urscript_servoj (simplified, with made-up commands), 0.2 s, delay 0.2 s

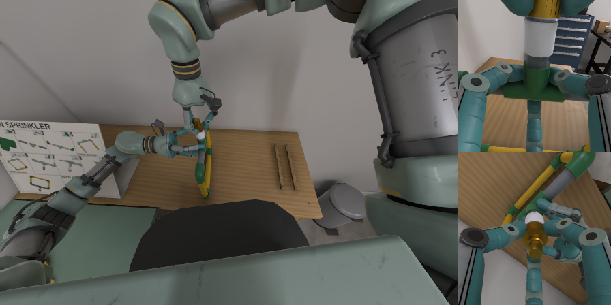R joints 126 3 -116 90 -75 84 130, 448 43 288, -3 0 -100, -14 99 0, 22, tips 0 -19 146, 17 9 146, -17 9 146. L joints 38 42 -46 100 -61 63 -151, 449 47 202, -7 -100 -3, -83 4 56, 29, tips 0 23 146, 20 -8 146, -20 -12 145. Torso joints 377. Base. Head -7 53. Camera 100 -7 603, 60 -7 -80, -12 -99 0
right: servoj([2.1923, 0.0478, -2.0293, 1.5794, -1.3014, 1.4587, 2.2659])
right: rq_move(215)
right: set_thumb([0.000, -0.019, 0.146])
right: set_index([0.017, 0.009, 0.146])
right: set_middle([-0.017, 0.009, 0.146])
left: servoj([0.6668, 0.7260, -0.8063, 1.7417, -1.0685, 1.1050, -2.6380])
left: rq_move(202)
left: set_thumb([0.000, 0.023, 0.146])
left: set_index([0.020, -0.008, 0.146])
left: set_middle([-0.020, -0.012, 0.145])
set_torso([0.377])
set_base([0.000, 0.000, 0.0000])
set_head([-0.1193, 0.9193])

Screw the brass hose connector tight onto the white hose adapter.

right: servoj([2.1931, 0.0492, -2.0265, 1.5765, -1.2974, 1.4622, 2.2621])
right: rq_move(209)
right: set_thumb([0.000, -0.021, 0.146])
right: set_index([0.019, 0.011, 0.146])
right: set_middle([-0.019, 0.011, 0.147])
left: servoj([0.6686, 0.7255, -0.8084, 1.7409, -1.0713, 1.1018, -2.6326])
left: rq_move(229)
left: set_thumb([-0.001, -0.011, 0.125])
left: set_index([-0.021, 0.011, 0.113])
left: set_middle([0.019, 0.013, 0.110])
set_base([0.000, 0.000, 0.0003])
set_head([-0.1208, 0.9193])
